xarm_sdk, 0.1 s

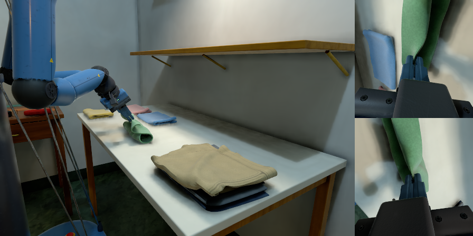R 364 -27 104, 55 6 -84, 83 -15 53, 4. L 391 123 93, 59 -11 -80, -78 15 -60, 6. Base. Camera 16 -956 350, 52 82 -25, 84 -54 0
right.set_servo_cartesian([363.6, -27.5, 103.9, 147.4, -7.6, 84.5])
right.set_gripper_position(37)
left.set_servo_cartesian([390.5, 122.9, 92.5, -142.8, 0.2, -100.4])
left.set_gripper_position(51)
base.move(0.0, 0.0, 0.0)

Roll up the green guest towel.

right.set_servo_cartesian([354.6, -24.4, 92.4, 145.2, -8.7, 84.8])
right.set_gripper_position(11)
left.set_servo_cartesian([381.4, 126.2, 80.9, -139.7, 0.0, -100.3])
left.set_gripper_position(66)
base.move(0.1, 0.0, 0.0)
